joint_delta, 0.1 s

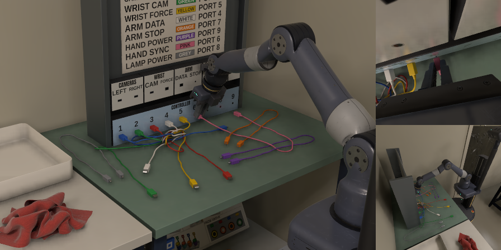R joints 6 62 48 4 45 -8, 765 -56 42, 43 1 -90, 0 -100 -1, 12. Torso joints 437. Base. Camera -599 1120 795, 71 -58 -40, -63 -78 2

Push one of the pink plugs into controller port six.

R500513475498505503488 B500500500
